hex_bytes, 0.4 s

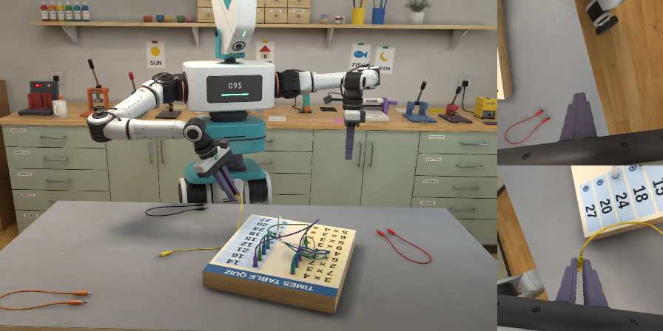R -46 549 1407, 45 88 14, -58 41 -70, 11. L 353 449 1530, 0 100 0, 16 0 99, 0. Base. Camera 660, 0 30 95, 100 -1 0

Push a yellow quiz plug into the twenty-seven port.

C466E5876806C043BBFFF800800800800800800FFF800800800
